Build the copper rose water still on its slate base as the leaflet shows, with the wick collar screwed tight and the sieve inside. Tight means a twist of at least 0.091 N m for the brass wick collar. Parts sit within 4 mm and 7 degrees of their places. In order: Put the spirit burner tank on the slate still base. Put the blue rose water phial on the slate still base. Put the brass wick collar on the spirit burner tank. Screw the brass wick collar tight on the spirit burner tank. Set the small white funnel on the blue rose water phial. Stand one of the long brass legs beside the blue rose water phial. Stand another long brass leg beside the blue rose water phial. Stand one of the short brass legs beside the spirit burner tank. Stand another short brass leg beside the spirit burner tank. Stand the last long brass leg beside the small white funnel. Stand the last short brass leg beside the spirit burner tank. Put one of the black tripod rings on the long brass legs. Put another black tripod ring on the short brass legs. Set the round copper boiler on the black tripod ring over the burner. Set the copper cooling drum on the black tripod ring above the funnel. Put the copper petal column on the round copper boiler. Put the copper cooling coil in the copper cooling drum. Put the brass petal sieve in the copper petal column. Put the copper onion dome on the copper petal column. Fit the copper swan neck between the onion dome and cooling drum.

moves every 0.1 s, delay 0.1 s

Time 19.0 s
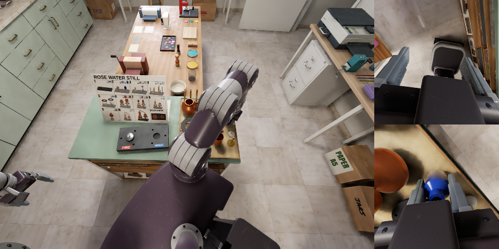C560 R569712379506599509582500443041e548592348 L352671269499600500556500583094e396567243 E445560

R500499498500500500490
hold
hold
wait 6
R497486498
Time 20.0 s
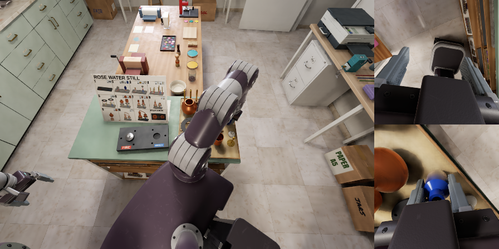C560 R569712379506599508582500443041e548592348 L352671269499600500556500583094e396567243 E445560

R492475497500499500500
R476475493500496500500
R460482489500492500500
R451489487500490500500
